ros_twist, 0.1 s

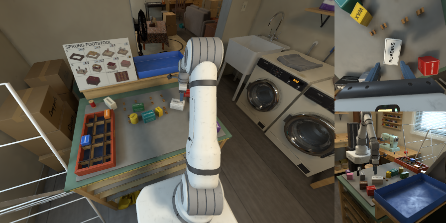R 629 -172 126, 1 1 -100, 93 -37 0, 56. Base. Camera 0 126 715, 65 -20 -73, -30 -95 0

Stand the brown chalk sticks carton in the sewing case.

twist: {linear: {x: 0.044, y: -0.237, z: -0.006}, angular: {x: -0.04, y: -0.03, z: -0.14}}
gripper: {position: 0.056}
cmd_vel: {linear: {x: 0.000, y: 0.000}, angular: {z: 0.00}}
